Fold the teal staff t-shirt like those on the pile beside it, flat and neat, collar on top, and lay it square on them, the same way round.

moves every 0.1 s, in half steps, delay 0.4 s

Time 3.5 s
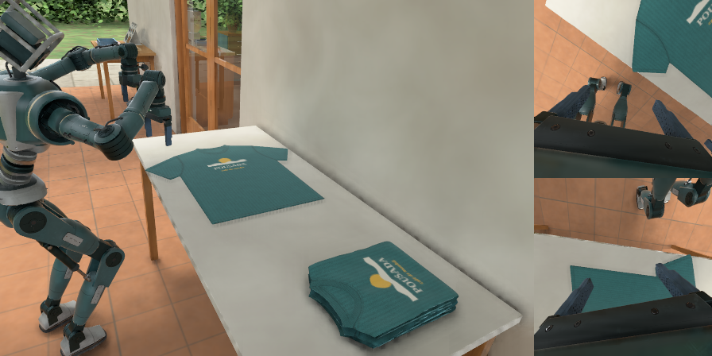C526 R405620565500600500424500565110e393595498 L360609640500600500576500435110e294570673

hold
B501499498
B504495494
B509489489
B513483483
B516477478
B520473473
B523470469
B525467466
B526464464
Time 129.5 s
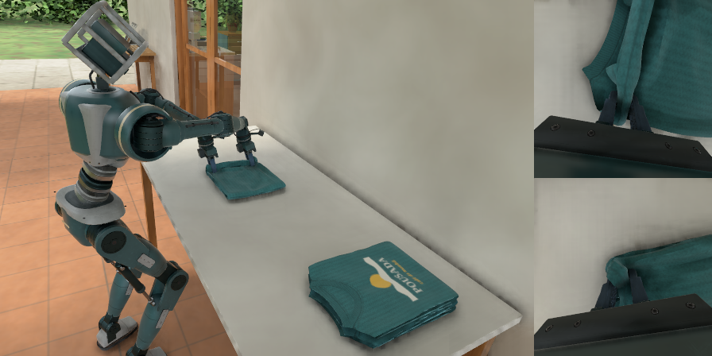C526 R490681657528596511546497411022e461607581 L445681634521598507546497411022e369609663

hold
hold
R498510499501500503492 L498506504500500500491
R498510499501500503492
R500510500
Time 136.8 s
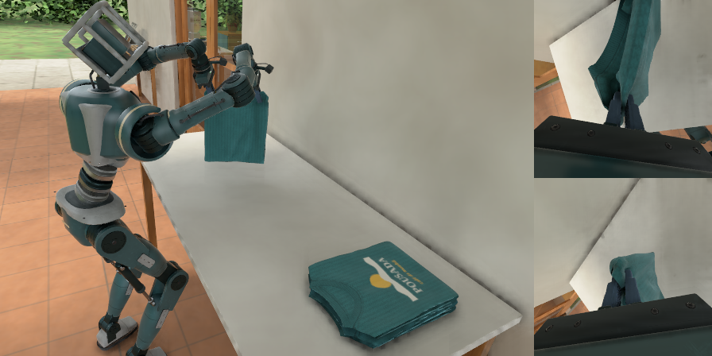C526 R497594625534588533492537408008e479562534 L447594629526590535492538408008e372561651

R485496494511520500500 L492496529512520499500
R485498494510520498500 L492496529510520498500
R485500494508520497500 L494498528508518497500
R485500495506520496500 L495500526506518496500
R484498497506520496500 L496498524506518496500
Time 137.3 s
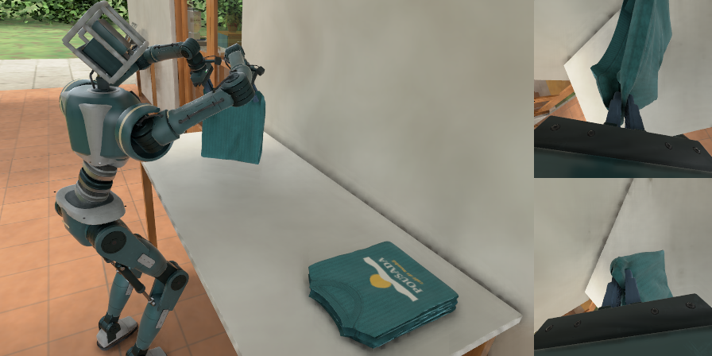C526 R493593624541584535476547415008e478560532 L445593637533586538476547415008e365562656

R483498499506518496500 L495498526506518496500
R483500499506518496500 L495500526505518498500
R481500498503516497500 L498500525505516498500
R481498498503516497500e488482512 L498498523506516496500
R483498499505516498500 L497498521506516496500
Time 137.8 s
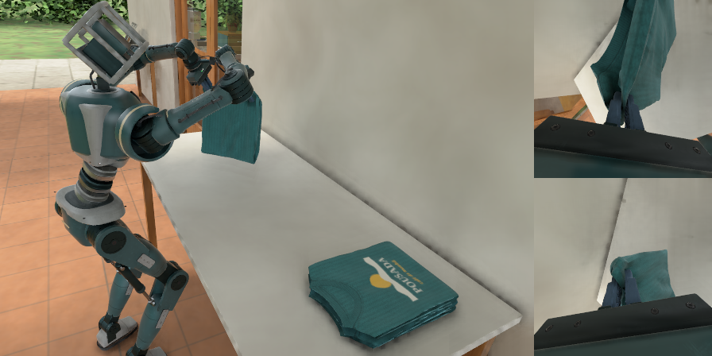C526 R489592622549581533462554424008e477558532 L443592645543582538463554424008e358564662

R482500501505514498500 L497500521505514498500
R484502502505514498500 L497502521505514498500
R484502502503512497500 L500500520503512497500
R485500500503512497500 L499500517503512497500
R487500501503510497500 L498500514503510497500
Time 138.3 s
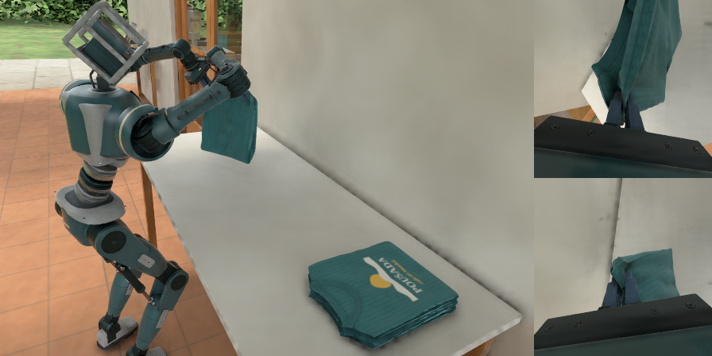C526 R484592622556578528453558433008e474554535 L443592651550579534454558433008e351567667

R491500500503506499500 L499500508
L500498504500502500500
hold
hold
hold
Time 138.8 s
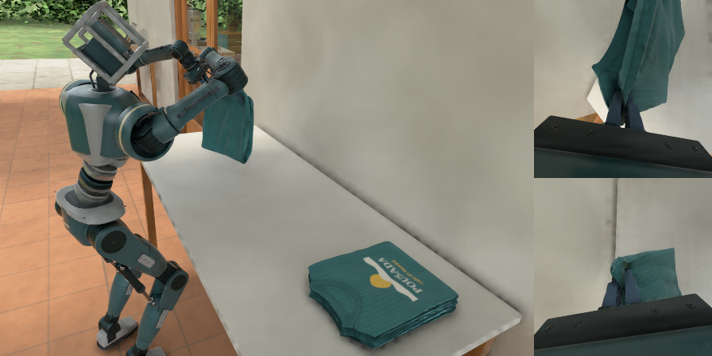C526 R480593622561575525448561441008e472553539 L442593656556577531448562441008e346571670

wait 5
B500498499
B499495495
L501500498 B498489489
B496484484
B495478479
B494474474
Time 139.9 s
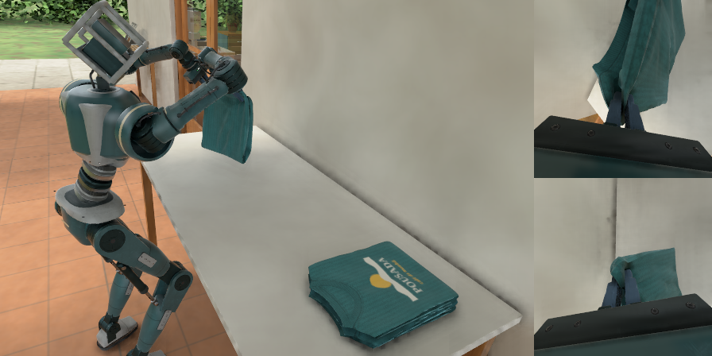C526 R480593622561575524447561441008e472553539 L442592656556577531447562441008e346571670

B493470470
B493467468
B492465466
B492464464
B491463463
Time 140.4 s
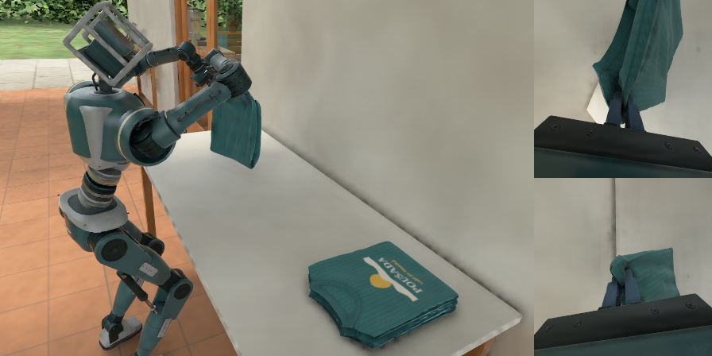C526 R489593607563575520444561445008e477553524 L454592643558577527444562445008e359571662

B491464464
B492465466
B493468468
B494471471
B494475475
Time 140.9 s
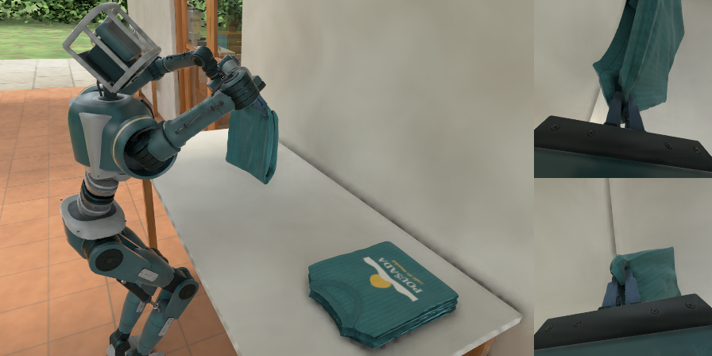C526 R506593574565575512437561452008e483553493 L476593614561577519437562453008e384571646

B495479479
B497485484
B498490490
hold
B500498499
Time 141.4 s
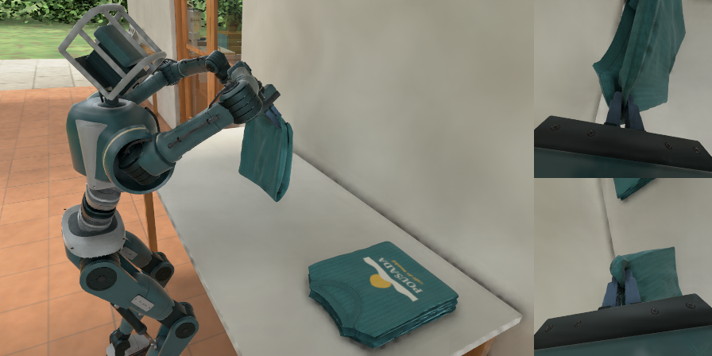C526 R517593543565575505432562460008e484553466 L491593586562577513432562460008e404571628

B500496500
B500492500
R502500496 B500489500
B500486500
B500483500
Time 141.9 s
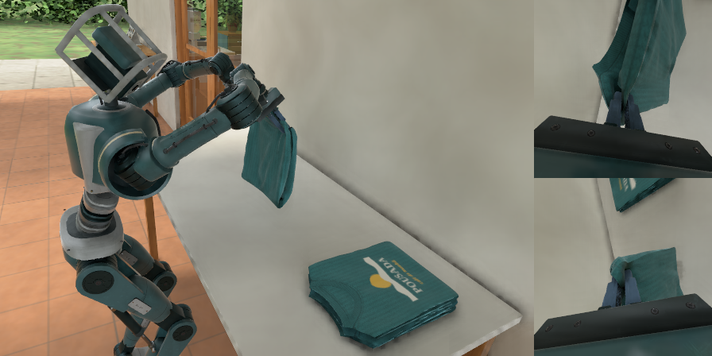C526 R519593533566575503431562462008e484553458 L495592578563577510431562462008e409571623

B500479500
B500477500
B500474500
B501472500
B501470500
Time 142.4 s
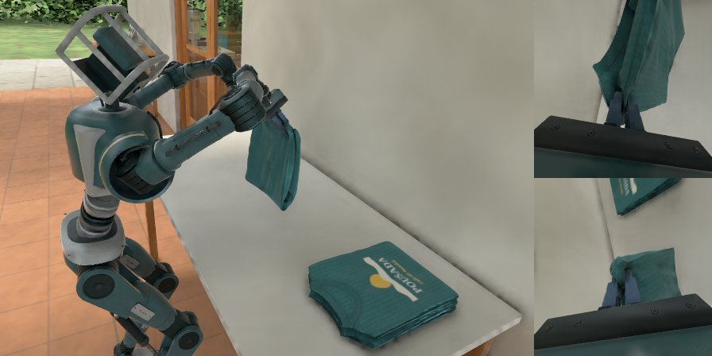C526 R522593528566575503431562462008e487553452 L498592573563577510431562462008e412571617

B500468500
B500465500
B500464500
B500463500
B500462500
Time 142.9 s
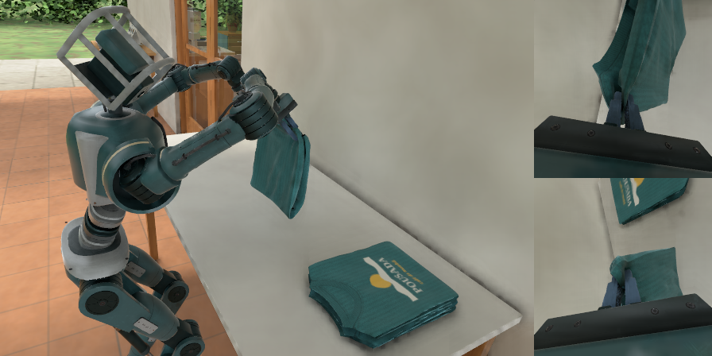C526 R529593516566575503431562462008e494553440 L505592560563577510431562462008e419571605

B500460500
B501460500
B501460500
B500460500
B500460500
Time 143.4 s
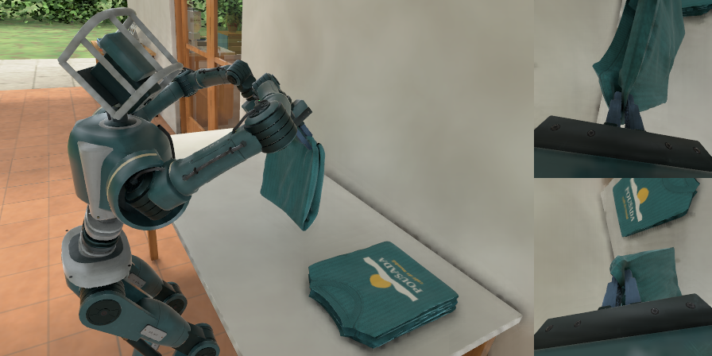C526 R538593499566575503431561462008e503553423 L514592543563577510431562462008e428571588

B500460500
B500461500
B500462500
B501464500
B501465500
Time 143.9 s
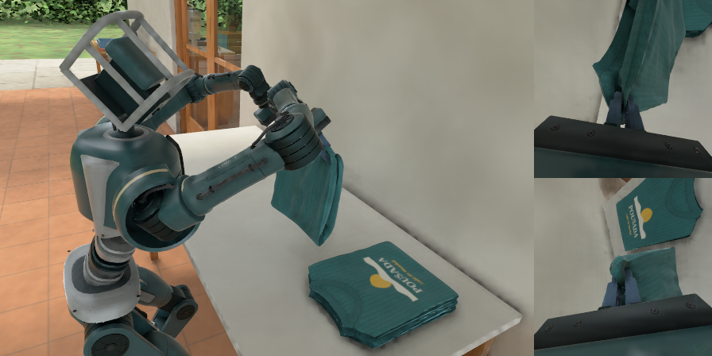C526 R548593480566575503431562462008e513553404 L524592524563577510431562462008e438571569

B500467500
B500469500
B500472500
B500474500
B500476500
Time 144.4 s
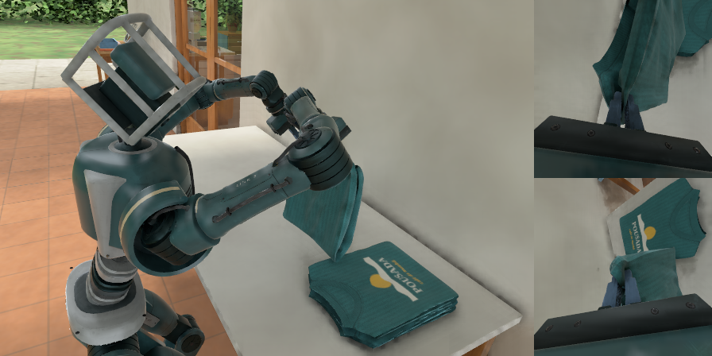C526 R558593463566575503431562462008e523553387 L534592507563577510431562462008e448571552

B500479500
B500482500
B500486500
B500489500
B500492500
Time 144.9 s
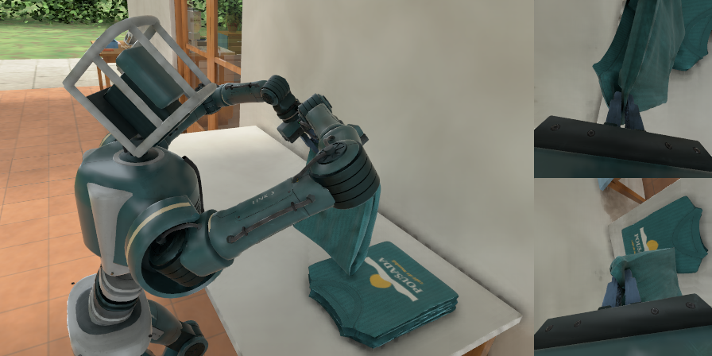C526 R565593449566575503431561462008e530553374 L541592494563577510431562462008e455571539

B500494500
hold
hold
B500499500
B500498500
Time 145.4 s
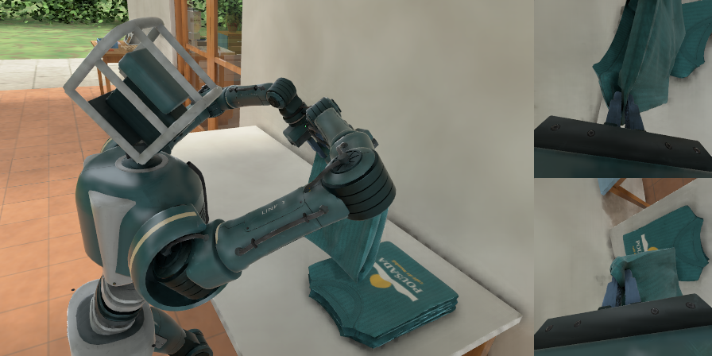C526 R568593443566575503431562462008e533553367 L544592487563577510431562462008e458571532

B500496500
B500495500
B500495500
B500494500
B500493500
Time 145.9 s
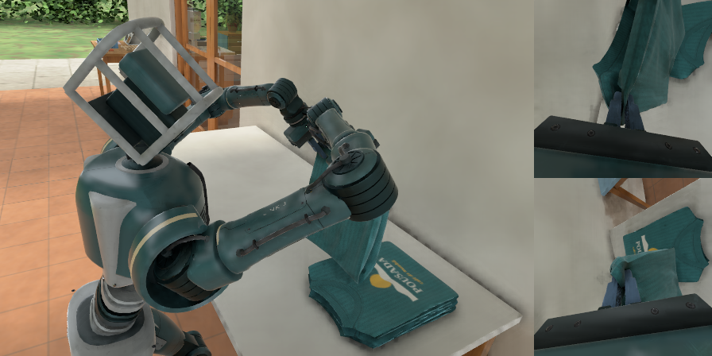C526 R569593442566575503431561462008e534553366 L545592487563577510431562462008e459571531

B500492500
B500492500
B500492500
B500491500
B501490500
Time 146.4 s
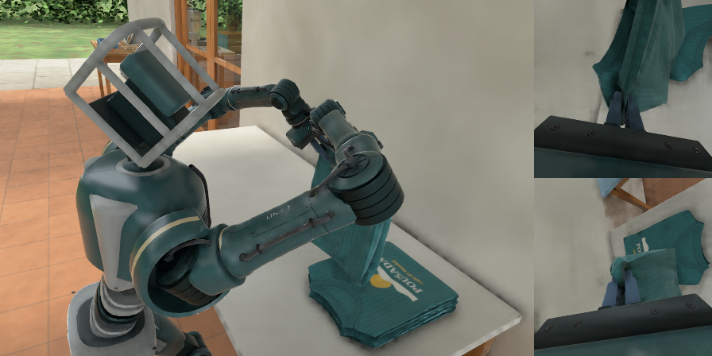C526 R570593440566575503431562462008e535553364 L546592484563577510431562462008e460571529

B501489500
B500489500
B500489500
B500489500
B500489500
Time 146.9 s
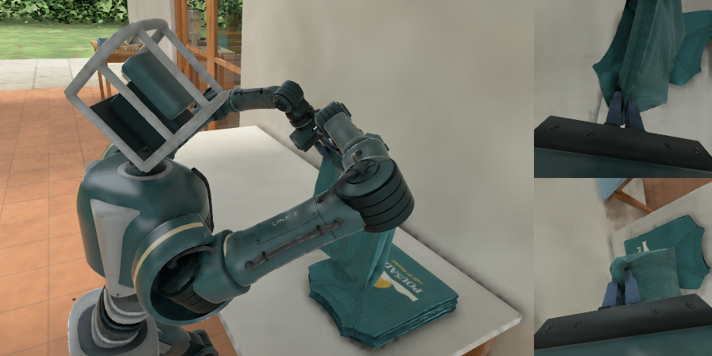C526 R572593435566575503431562462008e538553360 L548592480563577510431562462008e462571525

B500489500
B500490500
B500490500
B500490500
B500489500
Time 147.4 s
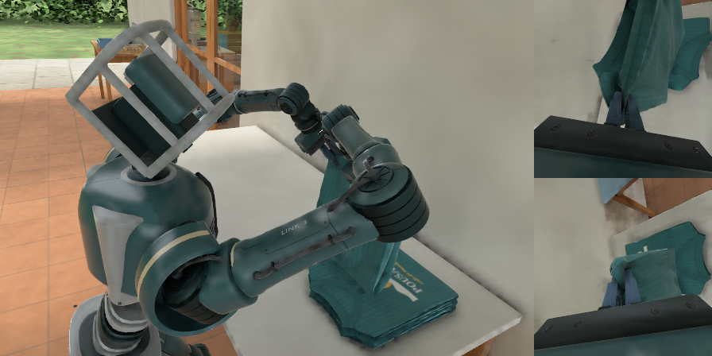C526 R575593430566575503431561462008e541553354 L552593475563577510431562462008e465571519

B500490499
B500491500
B500492500
B500492500
B500492500
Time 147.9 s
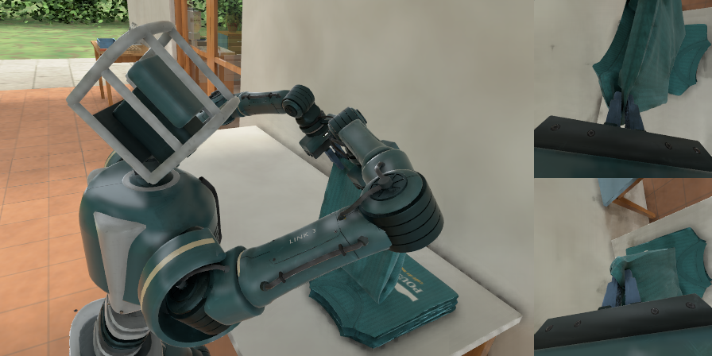C526 R578593425566575503431561462008e543553350 L554592470563577510431562462008e468571515

B500493500
B500494500
B500496500
B500496500
hold
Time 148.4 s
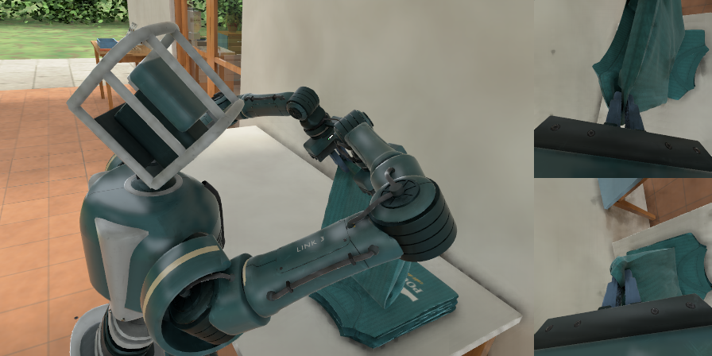C526 R580593421566575503431562462008e545553346 L556592466563577510431562462008e470571511

B500498500
hold
hold
hold
hold
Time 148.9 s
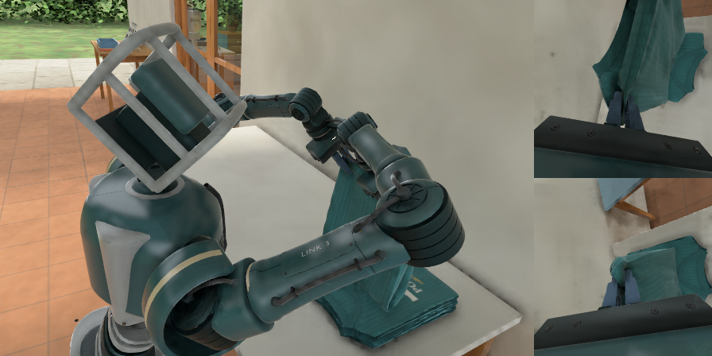C526 R581593419566575503431562462008e546553343 L557592464563577510431562462008e471571508

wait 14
R502500501 L502500501
R505500502 L505500502
R511500505501500498500 L511500505501500498500
R516500507502500496500 L516500507502500496500
R524500510 L522502510502500496500
R527502514503500497500 L527502512503500497500
R530502515504500495500 L533502514504500495500
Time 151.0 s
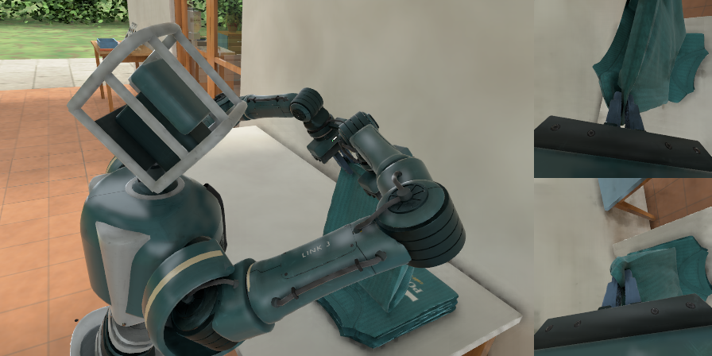C526 R582593419566575503431562462008e547553343 L558592464563577510431562462008e471571508

R535502515505502493500 L535502515502500495500
R540502518503502493500 L538502519502500495500
R541502520503500493500 L541502520503500493500
R545502522505500493500 L545504522503500493500
R547504523505500493500 L548504521503500493500
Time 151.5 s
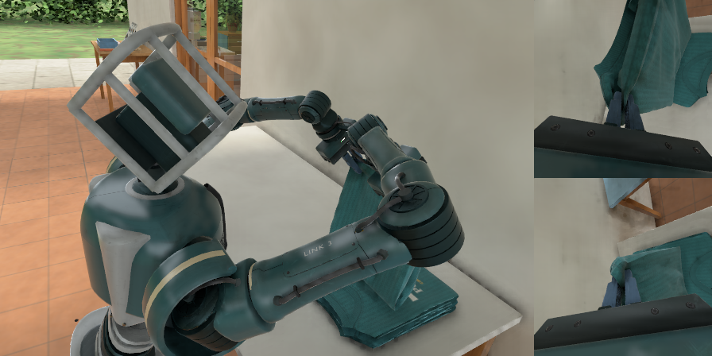C526 R589593423568573504433565464008e548554346 L565593467566574512433565464008e474572507

R549504524505500493500 L549504522505500493500
R549504524504500491500 L551504522506500492500
R550506524504500491500 L550504524504500491500e516506488
R552506525506500492500 L550506524504500491500e517504486
R552506525506500492500 L550506524504500491500
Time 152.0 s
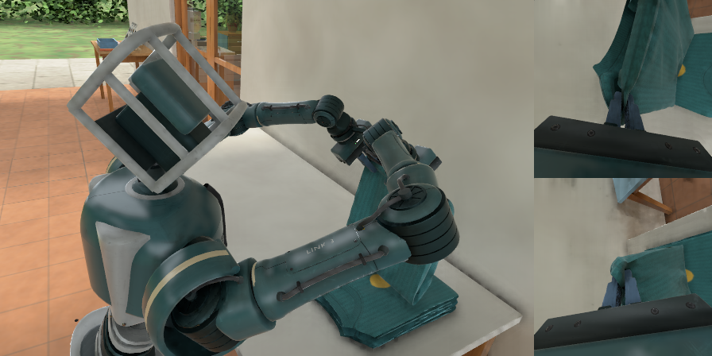C526 R601594428573569506437570466008e550557351 L577594473570570514437570466008e478575505

R550506524507500490500 L552508525506500492500
R550506526507500490500e502512531 L552508525507500490500
R550508524506500492500 L550508524505500489500
R549508524504500491500 L547508523505500489500
R547508523507500490500 L546508520504500491500
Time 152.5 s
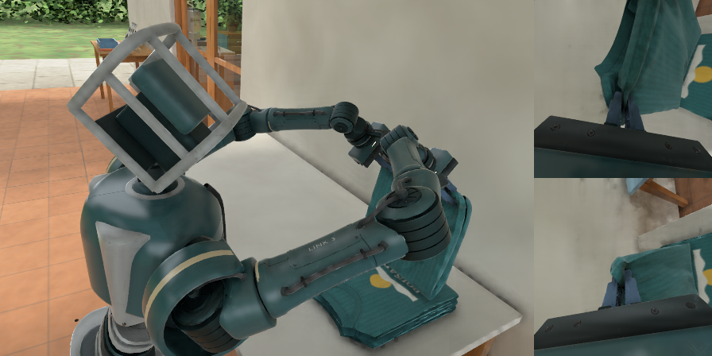C526 R615596434577563508442575469008e551562357 L591595479575564517442575469008e483577501

R542508523506500492500 L545510522504500491500
R541510522506500492500 L543508521504500491500
R537508521504500491500 L538510519503500493500
R536508518503500493500 L536508518503500493500
R532508516505500493500 L532506516505500493500
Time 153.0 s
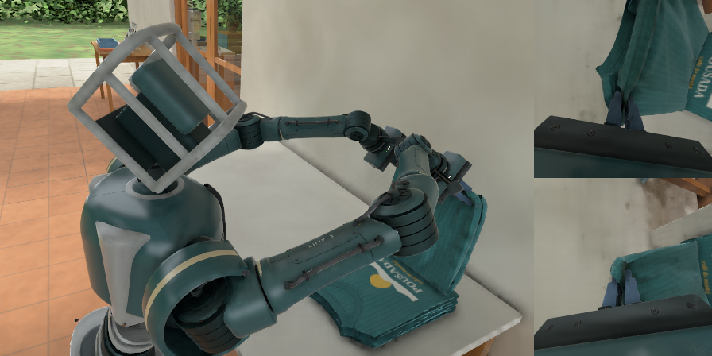C526 R628598441582556511449581473008e552566366 L604598485580557520449581472008e489581496

R527508512 L527508514504500495500
R521506511502500495500 L522506510502500495500
R518502510 L518504508
R512504507502500496500 L513502506502500496500
R507502503 L507502505
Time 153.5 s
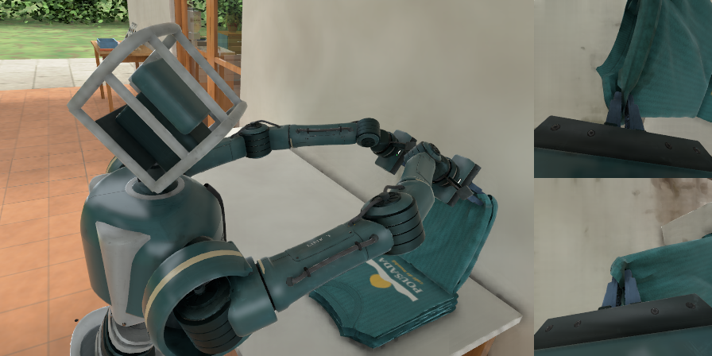C526 R638600446586550513454585475008e552573374 L613600490583552522454585475008e494585489

R504500502 L504500502
hold
hold
hold
hold
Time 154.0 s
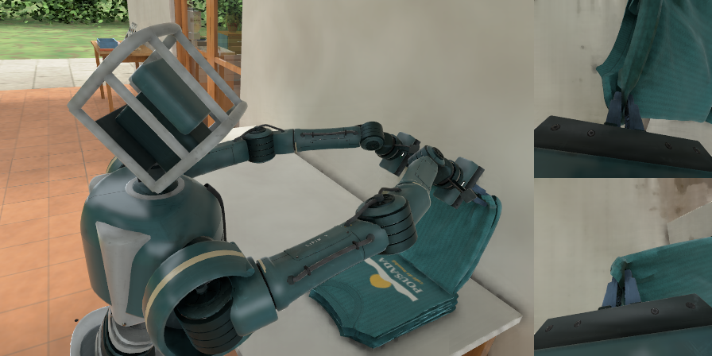C526 R641601447587548513456587476008e551576378 L617601492584549522456587476008e497586485

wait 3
R505502502 L505502504
R511504505 L510506507
R512508507 L515508506
R512510507 L513510506
R508510506 L509510504
R505514504 L505514504
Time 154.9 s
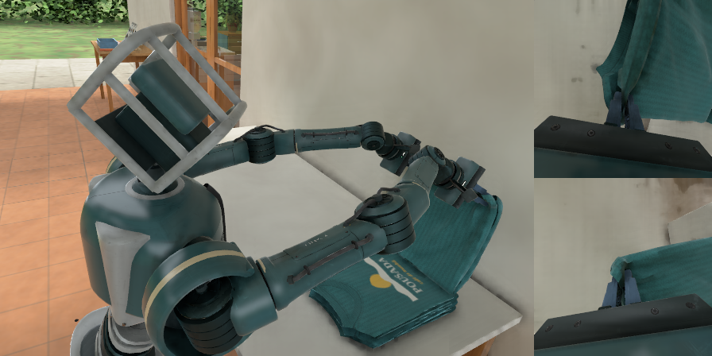C526 R642601448587548513456587476008e551576379 L618601492584549522456587476008e497586484

R502518501 L502518501
R496522498 L496522498
R492518494 L491520496
R488514493500500500500 L487514494500500500500
R481508487499500502500 L480508491499500502500e485492530
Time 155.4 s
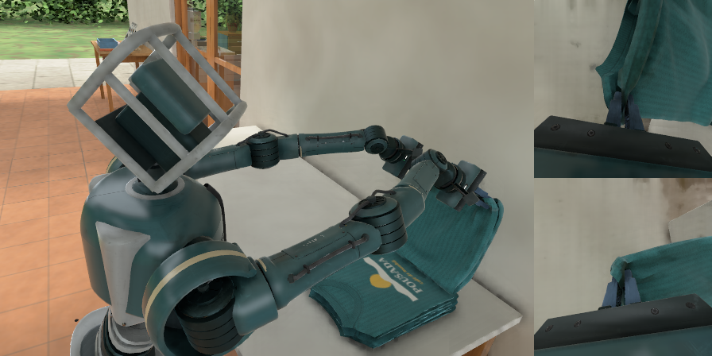C526 R644604449587548513456587476008e550580383 L620604494584549522456587476008e500588480

R475508487 L473508486e482492536
R470508483499500502500 L470508485499500502500
R469508482499500502500 L468510484498500504500
R469510482498500504500 L468510484
R469512482e505480474 L469510482499500502500
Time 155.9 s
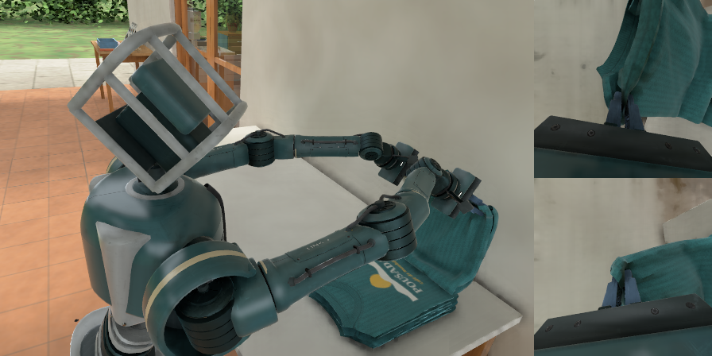C526 R641609447586549513455586476008e552579378 L617609492584550522455586476008e497589486

R470512485498500504500 L469512482498500504500
R470514483 L468514484
R470516483498500504500 L470516485498500504500
R470518483498500504500 L470518485
R469518482498502504500e506504476 L470516483497500503500
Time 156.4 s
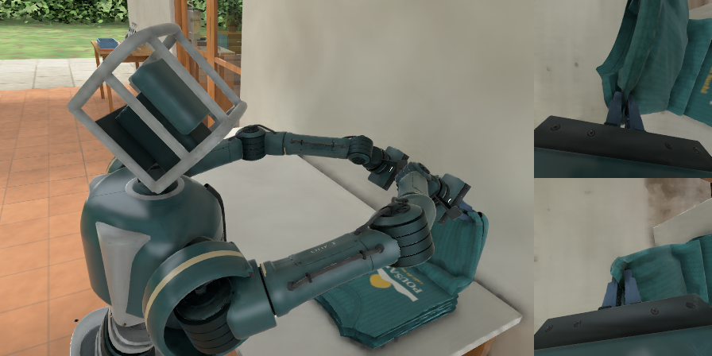C526 R633612443585551513453585475008e554575369 L608612487583552521453585475008e491589494

R469518482497500503500e509514474 L468518484497500503500
R470520483498500504500 L469518482498500504500
R470520483498500504500 L470520483498500504500
R470520485498500504500 L470520485498500505500
R470520485498500505500 L469522486498500505500
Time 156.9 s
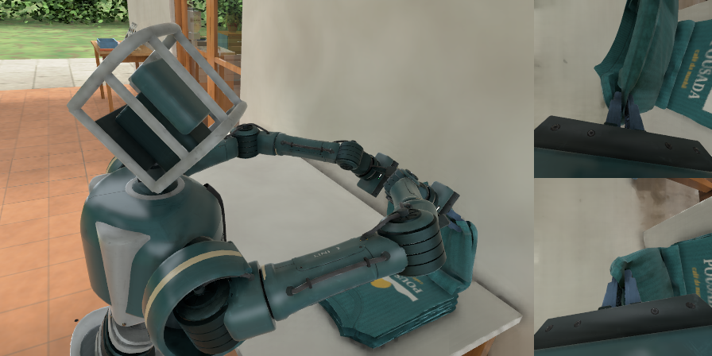C526 R624616438583554512451583473008e555573362 L600616483581555520451583473008e487590500

R470522483496502505500e505510485 L470522483498500504500e489500510
R470524485498500505500e507518484 L472524483498500504500
R472526483498500505500e508522482 L472522483498500505500
R474524484498500505500e507524484 L472524485498500505500
R474524484e507526484 L472526485498500505500
